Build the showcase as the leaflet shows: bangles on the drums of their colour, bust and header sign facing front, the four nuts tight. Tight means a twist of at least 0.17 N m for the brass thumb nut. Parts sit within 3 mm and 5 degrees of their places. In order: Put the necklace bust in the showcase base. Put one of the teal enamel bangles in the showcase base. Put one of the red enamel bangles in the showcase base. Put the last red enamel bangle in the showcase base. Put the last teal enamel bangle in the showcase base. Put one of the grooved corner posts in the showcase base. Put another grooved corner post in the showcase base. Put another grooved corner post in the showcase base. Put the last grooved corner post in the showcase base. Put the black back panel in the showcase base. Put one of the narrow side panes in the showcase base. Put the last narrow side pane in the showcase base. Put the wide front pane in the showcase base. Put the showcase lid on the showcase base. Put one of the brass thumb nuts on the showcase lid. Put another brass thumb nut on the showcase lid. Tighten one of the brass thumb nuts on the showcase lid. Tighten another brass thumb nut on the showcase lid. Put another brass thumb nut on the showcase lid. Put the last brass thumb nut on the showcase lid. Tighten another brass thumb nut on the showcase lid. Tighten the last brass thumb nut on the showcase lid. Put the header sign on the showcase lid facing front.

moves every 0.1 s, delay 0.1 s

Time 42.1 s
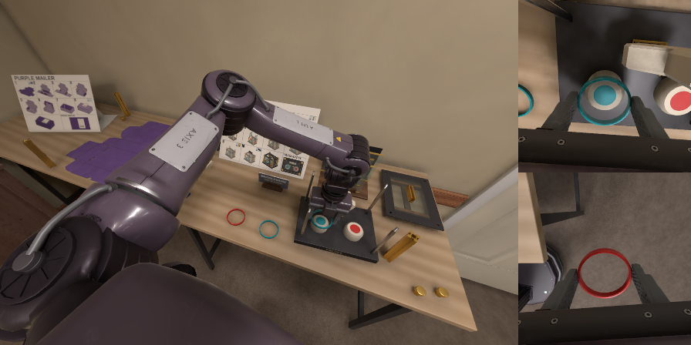C546 R672637252500600500596500471069e620544203 L554644331500600500595500470068e485543332 E536546

hold
hold
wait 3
E489500
E464500
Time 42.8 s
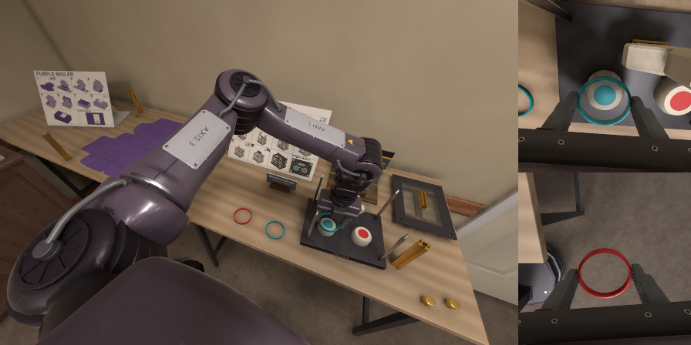C546 R673638246500600500595500468069e619544199 L557644329500600500594500467068e489543332 E538546

E432500
E405500
E393500
E401500
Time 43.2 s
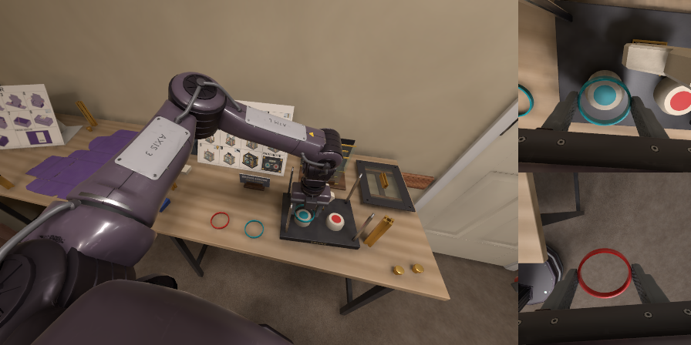C546 R664637286500600500600500491069e622544228 L532644339500600500600500490068e464543327 E525546

E427500
hold
hold
hold
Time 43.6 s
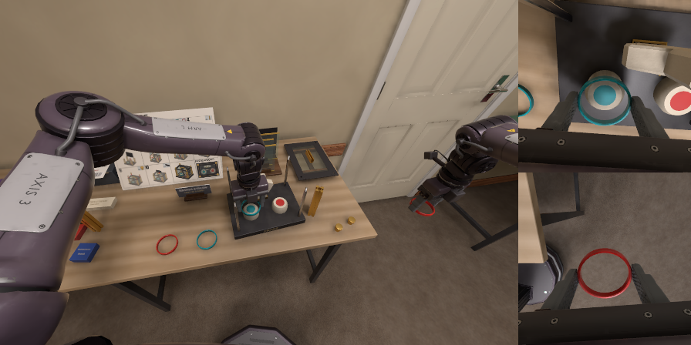C546 R633637340500600500596500526069e614544271 L490644344500600500597500526068e432543309 E504546

hold
hold
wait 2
L499507500
L499515501
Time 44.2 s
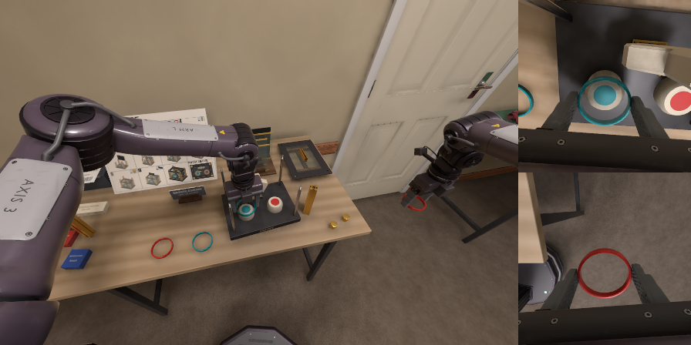C546 R631637343500600500596500528069e613544273 L488644344500600500596500528068e430543307 E503546

L499519500
L499518499
L499514499
L499509498500500500500
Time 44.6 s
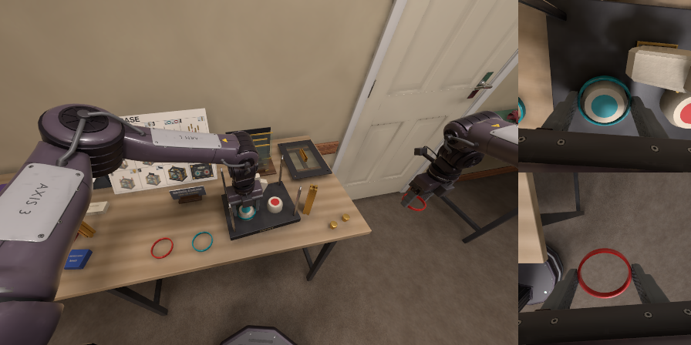C546 R631637343500600500596500528069e613544273 L488652344500600500596500528068e432547308 E503546

L499504499
hold
hold
hold
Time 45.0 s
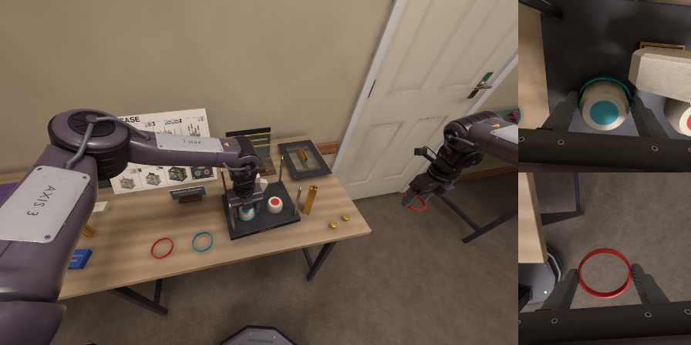C546 R630637343500600500596500528069e613544273 L488654344500600500596500528068e433549308 E503546

L499500499500500500510
L499500499500500500509
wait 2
R493496500 L498493498
R483491503 L498481498
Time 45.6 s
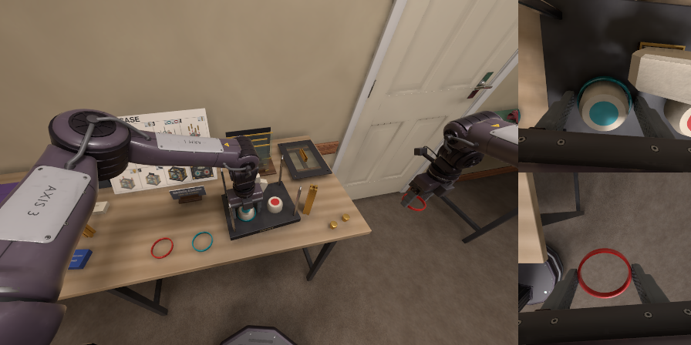C546 R631638343500600500596500528069e613544273 L488655344500600500596500528078e433549308 E503546

R469484508 L496465498500499500500
R456478512 L492452496
R447475515 L484450493500498500511
R444474515 L475458489500496500500
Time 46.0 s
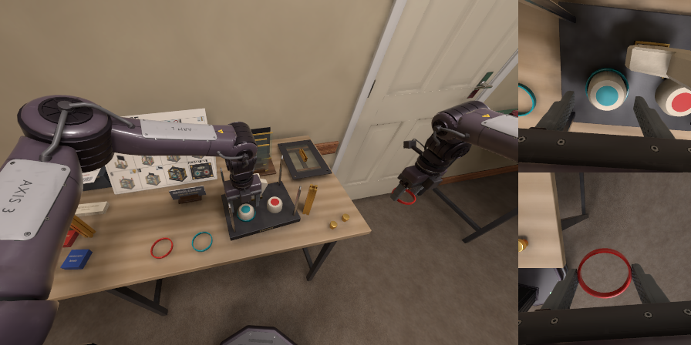C546 R618632347500600500596500528069e611541275 L486641343500600500596500529077e428542307 E503546

R442474514 L472471488500495500500
R442475514e473485520 L476485489500496500500
R443475513e469481520 L482495491499498500500
R443477512e465480519 L485499492499498500500
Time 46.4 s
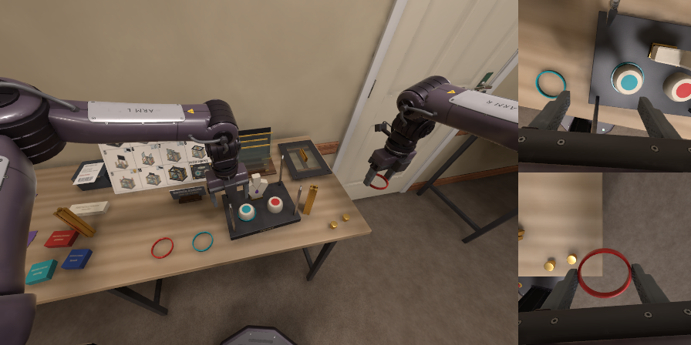C546 R594621354500600500596500528069e603536282 L476628339500600501594500534088e416535302 E503546

R441478510e464483518 L479501490500496500500
R440479507e462484516 L467503485500495500500
R439480504e462487514 L455507480500494500500
R438482501e461489513 L447512476500492500500
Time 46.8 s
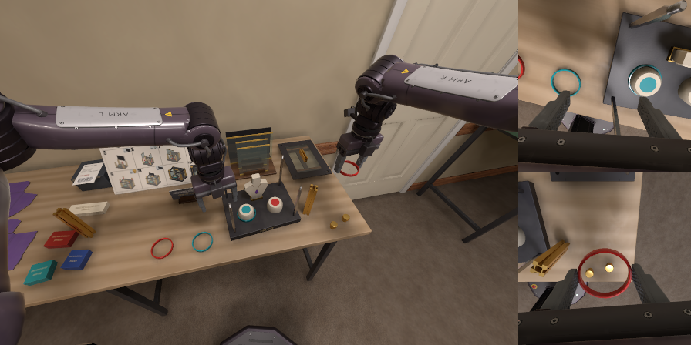C546 R568612359500600499596500528069e589527288 L466628335500600500592500539088e407535297 E503546

R443486498e464490510 L450515477500492500500
R454492495e471494507 L458515481500493500500
R468496495 L470512486500495500500
R481498495 L481507490500497501500
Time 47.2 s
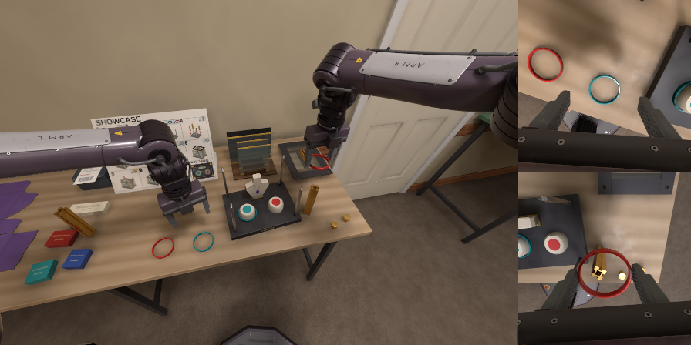C546 R545606360501600500596499528069e577522292 L446634326501600500587499550088e391540285 E503546

R486500495 L485506492500498501500
R483501493 L483508491500497501500
R472505490 L474512487500496500500e487505483
R459514486 L463517483500494500500
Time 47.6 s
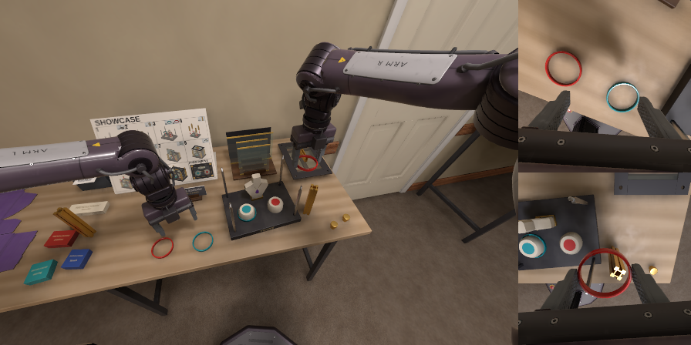C546 R535606358500600499596500528069e572522293 L437638322500600500585500553088e383542278 E503546

R456528485 L462518483500494500500
R463542487 L469517486500495500500
R476552492 L481513491500497500500
R490557496 L492509495e497509495
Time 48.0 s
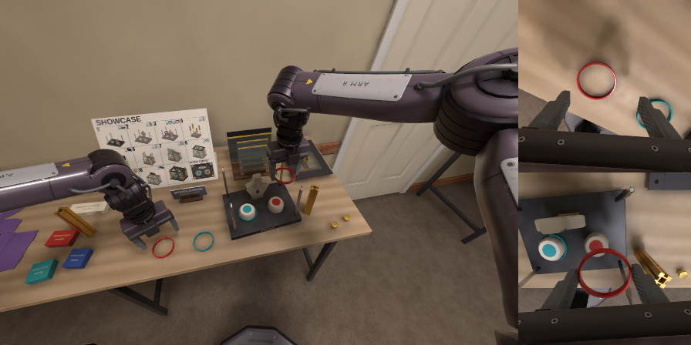C546 R519618353501600499596499528069e566529298 L422646317501600500580500560088e377547267 E503546

R498552498 L498505498e498507498
R501539498
R501525498
R500514498
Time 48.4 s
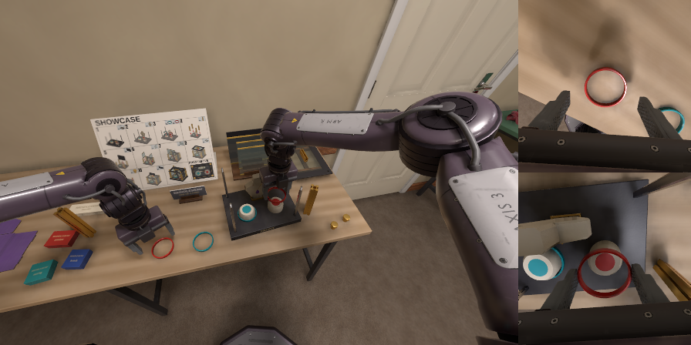C546 R515640352500600499596500528069e562541301 L419649315500600500579500561088e375550264 E503546

R500507498
hold
hold
hold
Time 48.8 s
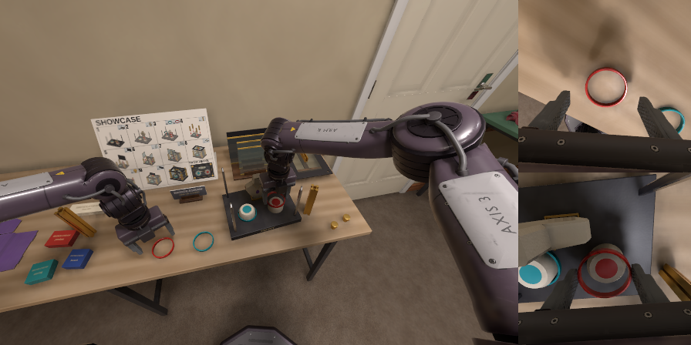C546 R515644352500600500596500528069e562544302 L419649315500600500579500561088e375550264 E503546

hold
hold
hold
R503499499 L503498499
hold
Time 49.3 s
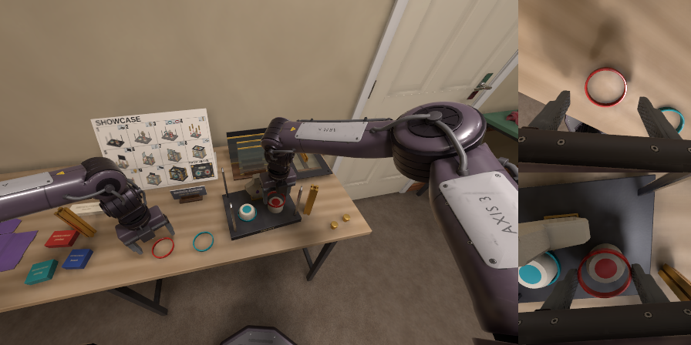C546 R515644352500600500596500528069e562543302 L419649315500600500579500561088e375550264 E503546

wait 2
R501499498
R501500498 L501500499
R501506499 L501509499
R501515499 L501518499
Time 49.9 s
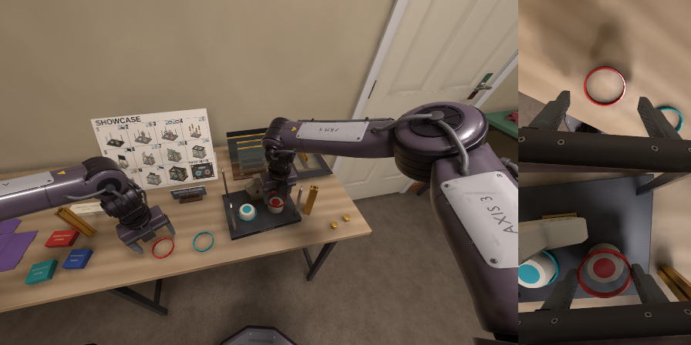C546 R516644352500600500596500528069e563543302 L420649315500600500579500561088e375550265 E503546

R500519499 L501523499e503510509
R501519499 L501522499
R501515498 L500516498501499500500
R501510498 L500509499
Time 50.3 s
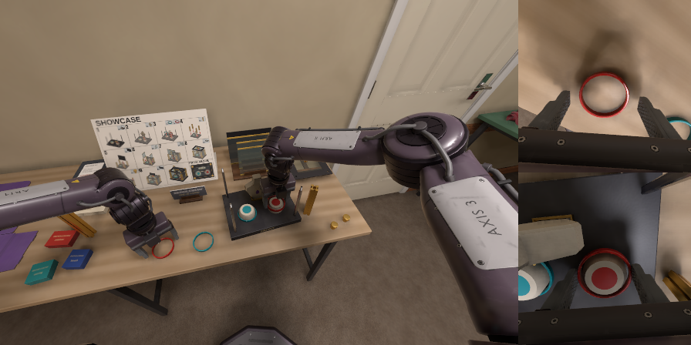C546 R516652352500600499596500528069e561548302 L420659315500600499579500561088e376554267 E503546

R501504498 L501503498
R501501498 L501500499
hold
L501499499500500500471
